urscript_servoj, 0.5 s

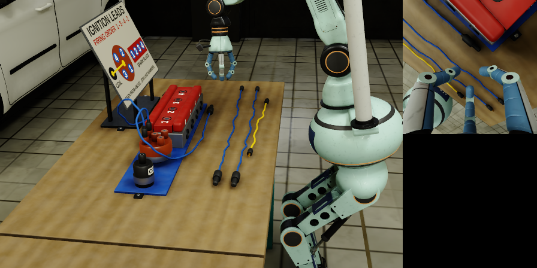R joints 9 6 113 13 56 64, 380 -17 129, -4 17 -98, 16 -97 -18, 42, tips 0 -29 147, 25 14 147, -25 15 147. Torso joints 211. Base. Camera 130 1872 770, 16 -89 -42, -99 -16 -3
servoj([0.1518, 0.1038, 1.9703, 0.2300, 0.9753, 1.1135])
rq_move(180)
set_thumb([0.000, -0.029, 0.147])
set_index([0.025, 0.014, 0.147])
set_middle([-0.025, 0.015, 0.147])
set_torso([0.211])
set_base([0.000, 0.000, 0.0000])

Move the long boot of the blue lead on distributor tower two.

servoj([0.3158, 0.1472, 2.0646, 0.6481, 0.9386, 1.0142])
set_middle([-0.025, 0.014, 0.147])
